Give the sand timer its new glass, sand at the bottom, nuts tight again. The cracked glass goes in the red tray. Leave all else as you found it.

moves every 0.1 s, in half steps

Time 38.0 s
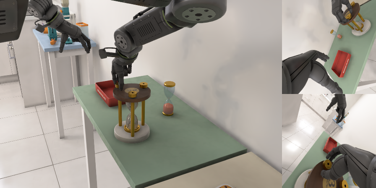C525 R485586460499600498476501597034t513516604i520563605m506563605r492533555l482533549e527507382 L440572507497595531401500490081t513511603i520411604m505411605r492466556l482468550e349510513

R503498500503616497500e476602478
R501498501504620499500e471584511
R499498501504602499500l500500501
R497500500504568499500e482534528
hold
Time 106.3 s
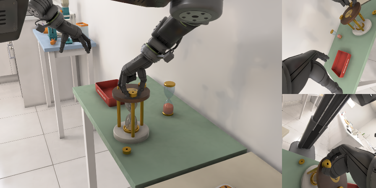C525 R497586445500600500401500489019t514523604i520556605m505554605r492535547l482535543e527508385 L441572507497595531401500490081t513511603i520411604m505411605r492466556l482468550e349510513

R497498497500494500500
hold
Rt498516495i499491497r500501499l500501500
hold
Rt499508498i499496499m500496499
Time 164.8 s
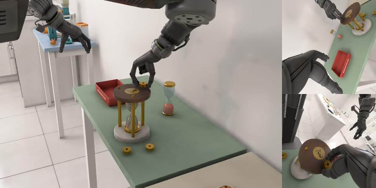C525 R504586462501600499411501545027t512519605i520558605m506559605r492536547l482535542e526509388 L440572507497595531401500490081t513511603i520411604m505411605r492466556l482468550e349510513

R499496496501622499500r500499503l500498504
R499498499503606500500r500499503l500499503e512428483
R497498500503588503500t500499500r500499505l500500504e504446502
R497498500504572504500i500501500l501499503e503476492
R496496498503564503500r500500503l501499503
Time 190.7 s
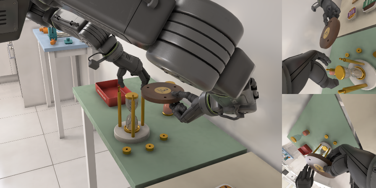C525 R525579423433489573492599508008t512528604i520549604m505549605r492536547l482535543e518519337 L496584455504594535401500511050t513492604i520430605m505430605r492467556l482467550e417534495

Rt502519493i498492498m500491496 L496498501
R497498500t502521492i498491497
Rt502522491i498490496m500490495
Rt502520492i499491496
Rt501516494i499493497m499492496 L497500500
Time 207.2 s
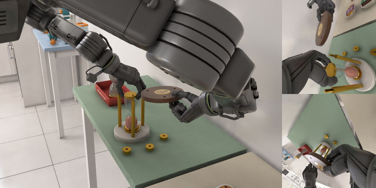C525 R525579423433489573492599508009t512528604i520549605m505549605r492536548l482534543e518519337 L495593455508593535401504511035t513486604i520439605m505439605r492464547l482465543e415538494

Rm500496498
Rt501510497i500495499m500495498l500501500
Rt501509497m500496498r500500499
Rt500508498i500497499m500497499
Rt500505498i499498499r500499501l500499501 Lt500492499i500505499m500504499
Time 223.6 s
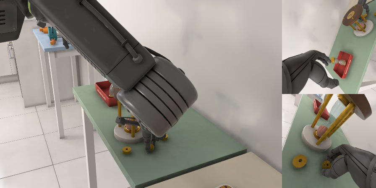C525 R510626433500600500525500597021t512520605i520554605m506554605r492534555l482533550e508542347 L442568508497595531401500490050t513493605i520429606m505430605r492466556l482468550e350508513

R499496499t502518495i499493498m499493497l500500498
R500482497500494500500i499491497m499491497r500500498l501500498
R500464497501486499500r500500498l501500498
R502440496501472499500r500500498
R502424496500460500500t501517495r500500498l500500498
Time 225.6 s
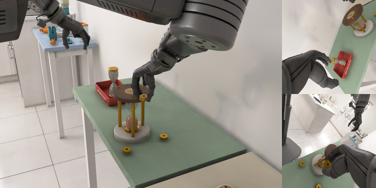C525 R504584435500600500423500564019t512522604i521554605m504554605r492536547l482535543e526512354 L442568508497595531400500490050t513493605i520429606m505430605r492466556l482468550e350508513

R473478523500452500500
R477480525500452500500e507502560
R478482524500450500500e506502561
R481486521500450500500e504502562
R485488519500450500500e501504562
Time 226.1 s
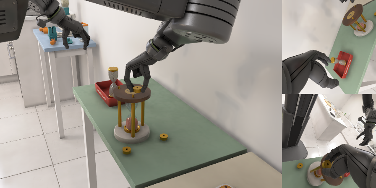C525 R500580441500600500406500534019t512522604i521554605m504554605r492536547l482535543e527513366 L442568508497595531401500490050t513493605i520429606m505430605r492466556l482468550e350508513

R487492515500452500500e499506559
R491494514500452500500e497502558 L499498499
R493498510500452500500e497496558
R494500506500454500500e499486557
R496500504500462500500e499484548
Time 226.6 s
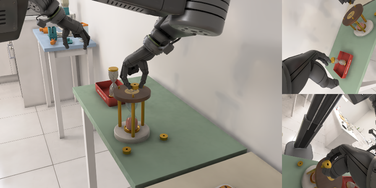C525 R498579444500600500400500500019t512522604i521554605m504554605r492536547l482535543e527512377 L442568508497595531400500490050t513493605i520429606m505430605r492466556l482468550e350508513

R499500501500472500500
R499500499
Ri498490497m501491496
hold
hold
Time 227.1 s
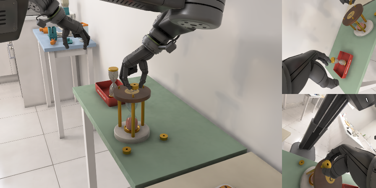C525 R498579444500600500401500487019t512522604i520553605m506554605r492536547l482535543e527511381 L442568508497595531400500490050t513493605i520429606m505430605r492466556l482468550e350508513

hold
Ri498491497m499492497
hold
hold
R494512500e500492514
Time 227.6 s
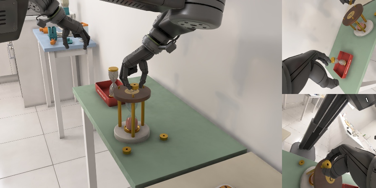C525 R498579444500600500401500487019t512522604i520553605m505554605r492536547l482535543e527511381 L442568508497595531400500490050t513493605i520429606m505430605r492466556l482468550e350508513

R492524500e498492521
R492528500e498492521
R494526500e497502514
R496522498
R497518497
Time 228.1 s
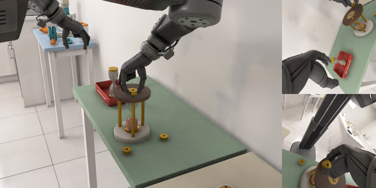C525 R496584444500600500401500487019t512522604i520553605m505554605r492536547l482535543e526510384 L442568508497595531400500490050t513493605i520429606m505430605r492466556l482468550e350508513

hold
hold
hold
R499500499500532500500
R499500499500566500500
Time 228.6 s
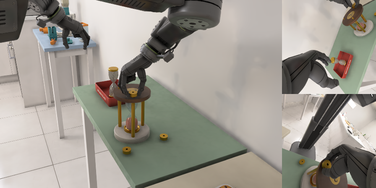C525 R496586444500600500400500490019t512521604i520553605m505553605r492536547l482535543e526511383 L442568508497595531400500490050t513493605i520429606m505430605r492466556l482468550e350508513

R499500499500600500500e510494424
R497500497500616500500
R496498498500620500500
R497500497501616499500e506470439
R499500499503606500500
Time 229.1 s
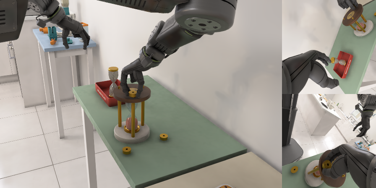C525 R496586444501600499421502562019t511522604i520553605m505554605r492536547l482535543e528508368 L442568508497595531401500490050t513493605i520429606m505430605r492466556l482468550e350508513

R499500499504596502500
R499500499503588503500
R500500497503584503500
R500500497501586501500
R500498497503592500500
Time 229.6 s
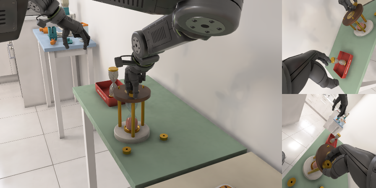C525 R496586444500600499473501596019t510522604i520553605m505554605r492536547l482535543e527509360 L442568508497595531400500490050t513493605i520429606m505430605r492466556l482468550e350508513

R499498496501602499500t505517495
R499500496504612499500
R497500497504614499500e478570521
R497500497504608499500
R497500497503576500500
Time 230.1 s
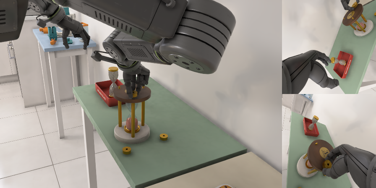C525 R497586444500600500545501589019t511522604i520553605m505554605r492536547l482535543e523523359 L442568508497595531401500490050t513493605i520429606m505430605r492466556l482468550e350508513

R494500497501542499500
hold
hold
R497500497
hold
Rt503508498i499495499m500495498
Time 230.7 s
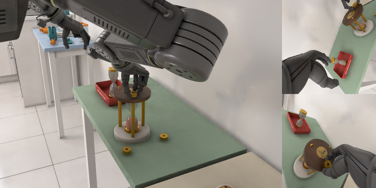C525 R497586444500600500561500579019t511522604i520554605m505555605r492536547l482535543e522527362 L442568508497595531400500490050t513493605i520429606m505430605r492466556l482468550e350508513

R500498497t499500500i500499500m500499500
R502496496500478500500t500499500i500501500m500501500
R503496497500444500500t500499500i500501500m500502500
R503496497499408501500t500498500i500502500m500502500
R501498499499382501500t500498500i500503500m500503500e525424474
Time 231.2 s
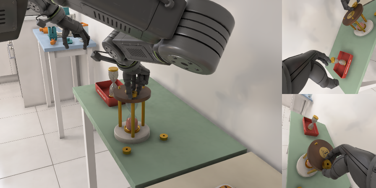C525 R497586444500600499531501595025t511519604i521557606m505557606r492536547l482535543e523522358 L442568508497595531400500490050t513493605i520429606m505430605r492466556l482468550e350508513

R501496499500372503500t501494500i500508500m500507500r500500501l500499503
R501496499501374501500t501496500i499507499r500498505
R500494500503384503500i499504500m500503500l500498505
R501494501504396502500r500499503
R503494503503398500500r500500502l500500502
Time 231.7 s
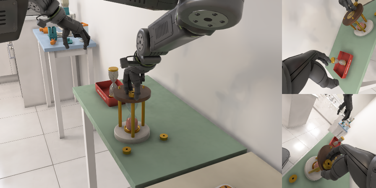C525 R497586443500600499450501587036t512515604i520564606m505563606r492534552l482533548e528506362 L442568508497595531401500490050t513493605i520429606m505430605r492466556l482468550e350508513

R500494503503390500500l501500501
R496494501501376501500r500500502l501500501
R496496501501366504500l500500501e492532582
R497498500501364504500r500500502l500500501
R497498500501370504500l500500501e486512602
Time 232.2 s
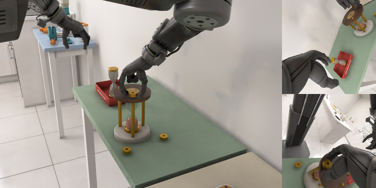C525 R497585444501600500401501516036t512515604i520563606m505563606r492534555l482533549e528509375 L442568508497595531401500490050t513493605i520429606m505430605r492466556l482468550e350508513

R497498500500398503500
R499498499499438501500
R500498497499472499500
hold
hold
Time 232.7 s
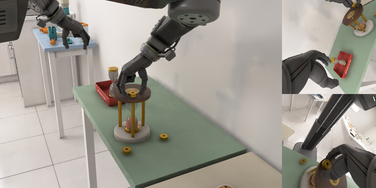C525 R497585444500600500402500480036t512515604i520563606m505563606r492534555l482533550e526509386 L442568508497595531400500490050t513493605i520429606m505430605r492466556l482468550e350508513

hold
hold
hold
R497500497t500506500i500494499m500494499
R496500496500502500500t500511500i500489499
Ri500495500m500494500
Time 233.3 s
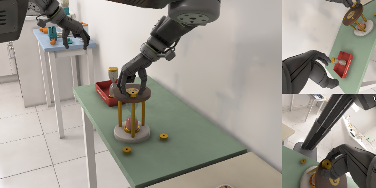C525 R497585444500600500402500480025t512520604i520558605m505559605r492534555l482533550e526509386 L442568508497595531400500490050t513493605i520429606m505430605r492466556l482468550e350508513

R497498494500504500500t500504500i500496500m500496500
Rt501498500i500502500m500495500
Rt501505498i500498499m500499499
R499500499500502500500t502513497i500495499m500497498r500500498l500500498
R500500497500508500500t503519494i499492498m500494497
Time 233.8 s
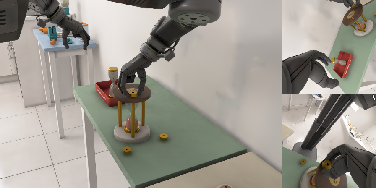C525 R497585444500600500402500482022t512521604i520556605m505556605r492534555l482533549e526509385 L442568508497595531400500490050t513493605i520429606m505430605r492466556l482468550e350508513

R499498499500538500500t502518495r500500497l501500498
R497498497501570499500i499493498l501501498
R497496497501602499500r500500498e512490420
R499496496503620500500t503517495r500500498l500500498
R497496497501624501500r499500498l500500498e509470420
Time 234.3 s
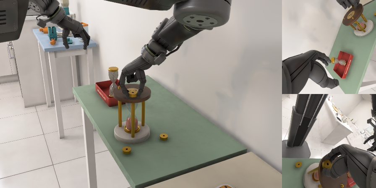C525 R497585444501600499405501530020t511523604i520555605m505556605r492534551l483534546e528508374 L442568508497595531400500490050t513493605i520429606m505430605r492466556l482468550e350508513

R497498497501618501500
R499498499501606501500m499492497r500500498l500500498
R501498499503594500500
R501498499503586500500
R500498497503582503500t503515496i498491498r500501499l500501499
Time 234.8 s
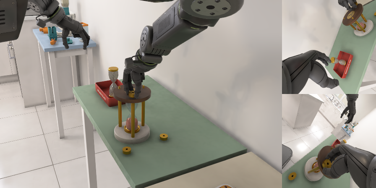C525 R497585444501600499451502587020t512524604i520556605m504556605r492534549l482534544e529502365 L442568508497595531401500490050t513493605i520429606m505430605r492466556l482468550e350508513

R501498499503584503500
R503496500503590500500
R501496499501600499500
R501496499503612497500r499501499
R501498499503616497500e481570521
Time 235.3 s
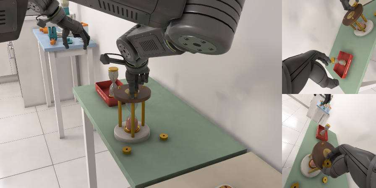C525 R497585443499600499514501599020t512524604i520556605m504556605r492535548l482535543e525516357 L442568508497595531401500490050t513493605i520429606m505430605r492466556l482468550e350508513

R501500499503610497500
R501500499501578499500
R501498499501544499500
Rt501513496i499493497m501495498r500501500
Rt501511497i499494498m501496499
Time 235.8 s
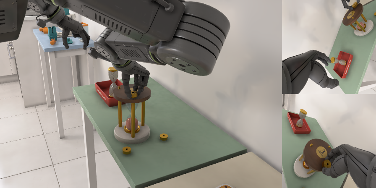C525 R497585444500600500561500579020t513523604i520555605m505555605r491536547l482535543e523524362 L442568508497595531400500490050t513493605i520429606m505430605r492466556l482468550e350508513

R500500497500500500500t501513496i499493498m501495498
R500498497t501516495
Rt500508498i499496499m500497499
R501498499500498500500t500499500i500499500m499500500
R500498500500478500500i500501500m500501500
R500498500500442500500t500499500i500502500m500502500
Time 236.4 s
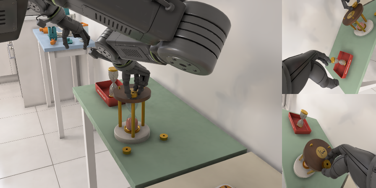C525 R497585444500600500556500583024t513520605i520556605m505557605r491536547l482535543e523524362 L442568508497595531400500490050t513493605i520429606m505430605r492466556l482468550e350508513

R501498499500404500500t500499500i500503500m500503500e516440465
R501498499500378500500t500498500i500503500m500503500
R500498497501372501500t500495500i500504500m500505500r500498502l500500501
R499498499501376501500t500496500i500504500r500499503l500498505
R499496499503388503500
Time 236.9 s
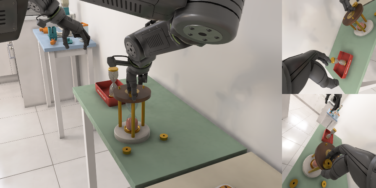C525 R497586443500600498477502597034t513516605i520562605m505562605r491535550l482533546e527510359 L442568508497595531401500490050t513493605i520429606m505430605r492466556l482468550e350508513

R501494501501400501500r500499505l500500502e517430556
R503494503503404500500l501500501
R497494503501396501500r500499504l501499502
R493494501503382503500l501499502e497526555
R494494500501368504500
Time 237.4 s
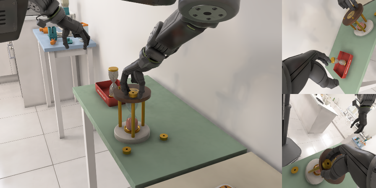C525 R497586444501600499417502555035t513515605i520563605m505563605r491533555l482532549e529504369 L442568508497595531401500490050t513493605i520429606m505430605r492466556l482468550e350508513

R496496501501364504500l500500501
R496498501500368503500e485520600
R497500500500392503500
R497500500500432500500
R497500497500468500500
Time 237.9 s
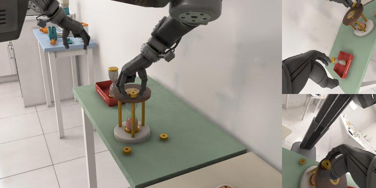C525 R497585444500600500401500483035t513515605i520563605m505563605r491533555l482532550e526508385 L442568508497595531401500490050t513493605i520429606m505430605r492466556l482468550e350508513

R499498496
hold
hold
hold
hold
R500500497t500506500i499495500m500495500
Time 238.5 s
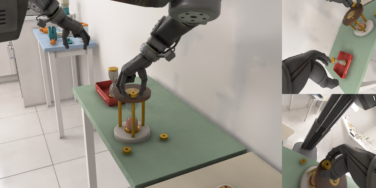C525 R497585444500600500402500481035t513515605i520563605m505563605r491533555l482532550e526508386 L442568508497595531400500490050t513493605i520429606m505430605r492466556l482468550e350508513

Rt500511500i499490500m500490500
R500500494500502500500t500504499i500499500m500499500l500501500
Rt501509498i500496499m500497499r500501498l500501499
R499498496500504500500t501514496i499494498m500495498r500500497l501500498
Rt502516495i499493498m500493497l501500498
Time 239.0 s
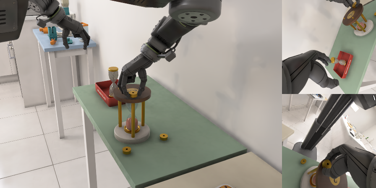C525 R497585444500600500402500482021t512523604i520556605m505557605r491534554l482533549e526509386 L442568508497595531400500490050t513493605i520429606m505430605r492466556l482468550e350508513

R497498497500504500500t502516496i499493499m500493498r500500498l501501498
R497498497500508500500r500500498l501500498
R497498497500538500500r500500498l500500498
R499498499501572499500t502516495i499494498r500500498l500500498e511490445
R499496499501604499500r500500498l500500498
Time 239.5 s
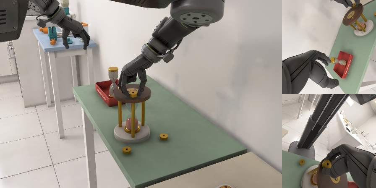C525 R497585444500600500400500499020t512523604i520555605m505556605r492534550l482533546e527508381 L442568508497595531400500490050t513493605i520429606m505430605r492466556l482468550e350508513

R497496497501620499500
R497496497501622501500r500501498l500501498e508474424
R500498497501618501500
R501498499501604501500e504466460
R501498499501592501500e501484466
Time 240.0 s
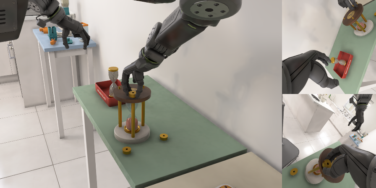C525 R497585444501600499432501573020t512524604i520556605m505557605r492534548l482534543e529502367 L442568508497595531401500490050t513493605i520429606m505430605r492466556l482468550e350508513

R501498499501584501500t503514496i499492498r500501499l500501500
R501498499501580501500
R503498500503582500500
R503496500501588499500
R503496500503600497500
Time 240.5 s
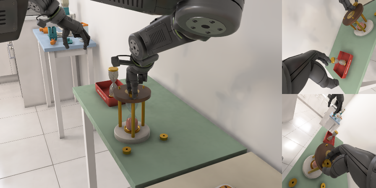C525 R497585443500600498484501599020t514524604i520557605m505556605r492535547l482535543e527509359 L442568508497595531400500490050t513493605i520429606m505430605r492466556l482468550e350508513

R501496499503612497500
R501498499504616499500e481568518
R500498500504610499500e488554542
R501498499504578499500t500514496r500501500
R500498500501544499500
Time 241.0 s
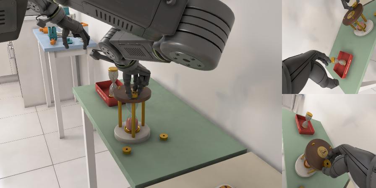C525 R497585443500600500555500583020t513524604i520556605m505556605r492536547l482535543e524522361 L442568508497595531400500490050t513493605i520429606m505430605r492466556l482468550e350508513

hold
hold
hold
hold
R501498499500498500500t501508498i499497499m500497499
R501500499500492500500t500501500i500499500m500499500
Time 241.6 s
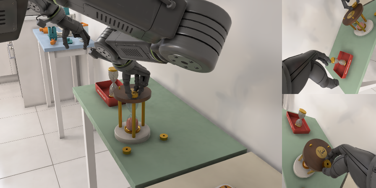C525 R497585443500600500561500579020t512523604i520556605m505556605r492536547l482535543e524523363 L442568508497595531400500490050t513493605i520429606m505430605r492466556l482468550e350508513

R501498499500466500500t500499500i500501500m500501500
R501498499500434500500t500499500i500502500m500502500
R501498499500404500500t500499500i500503500m500503500e515442466
R501498499500386500500t500498500i500503500m500503500
R500498497501384501500t500495499i500505500m500505500r500498502l500499502
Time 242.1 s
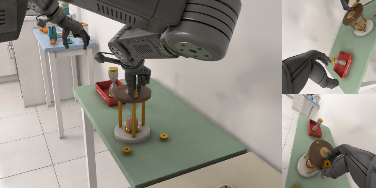C525 R497586444501600499519501598027t513520605i520559605m505559605r492536547l482535543e526515358 L442568508497595531400500490050t513493605i520429606m505430605r492466556l482468550e350508513

R499498499501390501500r500498503
R499496499503402503500t500497500m500503500r500499506l501498504
R500496500501414501500r500499505l500500503e514436553
R501496501501422501500l500500503e507468540
R499496501500420500500r500500502
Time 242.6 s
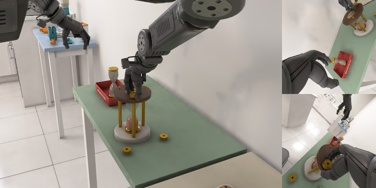C525 R498586443500600499452501588035t513515605i520563605m505563605r492534554l482534548e529502365 L442568508497595531401500490050t513493605i520429606m505430605r492466556l482468550e350508513

R496496498501406501500l501499502
R496496498501390501500r500500501
R494496500503378503500
R496496501501376504500e491526583
R496498501500380503500e488514594
